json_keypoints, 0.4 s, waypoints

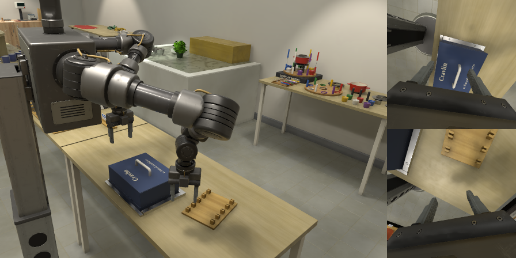R 360 -336 966, 0 0 -100, 82 -58 0, 70. L 281 88 1041, 0 0 -100, 98 18 0, 80. Base. Camera -117 -1110 1654, 50 76 -41, 85 -53 4
{"right": {"points": [360.1, -336.4, 1085.7, 323.3, -309.9, 965.9, 396.6, -361.9, 965.5]}, "left": {"points": [280.6, 88.2, 1161.1, 329.9, 97.2, 1041.1, 231.1, 79.6, 1041.1]}, "base": [0.0, 0.0, 0.000]}

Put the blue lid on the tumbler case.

{"done": true}
